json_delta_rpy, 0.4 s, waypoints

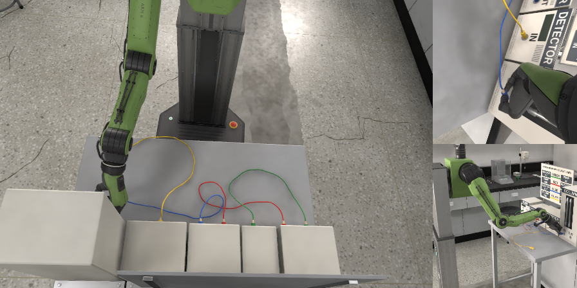R 654 -267 69, 44 -66 -61, 63 71 -31, 2, tips 18 34 107, 18 57 109, 7 45 63, -10 42 56. Base. Camera 898 11 1008, -47 4 -88, -7 99 9

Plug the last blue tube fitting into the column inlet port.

{"arm": {"position": {"x": 1.4, "y": 11.1, "z": 6.7}, "rotation": {"roll": -9.3, "pitch": 7.3, "yaw": 11.2}, "grip": 0.00, "thumb": {"thumb_x": 1.8, "thumb_y": 15.6, "thumb_z": -9.4}, "index": {"index_x": 3.5, "index_y": -15.0, "index_z": -9.8}, "middle": {"middle_x": 0.0, "middle_y": -0.5, "middle_z": 0.4}, "ring": {"ring_x": 0.0, "ring_y": -0.7, "ring_z": 0.4}}}
